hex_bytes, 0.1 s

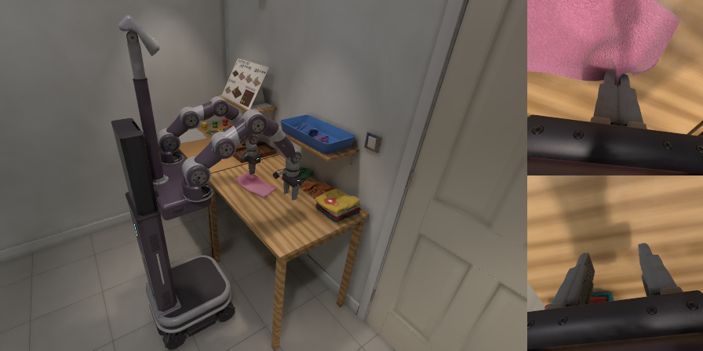R 154 833 1245, 0 100 1, -55 0 84, 56. L -53 885 1564, 0 100 0, -73 0 68, 4. Base. Camera 951, 1 50 86, 100 -2 0

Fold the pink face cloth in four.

8008008008008008006848328058238088057D4FFF800800800
